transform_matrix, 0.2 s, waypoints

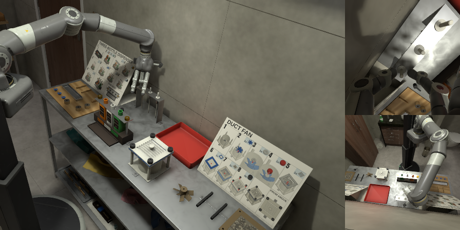R 622 -475 185, 0 0 -100, -100 6 0, 22, tips 0 -24 176, 30 124 158, 0 21 178, -30 123 158. Base. Camera -779 -708 978, 82 2 -57, 11 -99 13
matrix: -0.057 -0.998 0.001 0.622 -0.998 0.057 0.000 -0.475 0.000 -0.001 -1.000 0.185; gripper: 0.022; thumb: 0.000 -0.024 0.176; index: 0.030 0.124 0.158; middle: 0.000 0.021 0.178; ring: -0.030 0.123 0.158
base: 0.000 0.000 0.000

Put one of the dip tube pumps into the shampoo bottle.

matrix: -0.058 -0.998 0.008 0.622 -0.998 0.058 0.000 -0.475 0.000 -0.008 -1.000 0.185; gripper: 0.018; thumb: 0.000 -0.020 0.176; index: 0.030 0.125 0.157; middle: 0.000 0.017 0.178; ring: -0.030 0.126 0.157
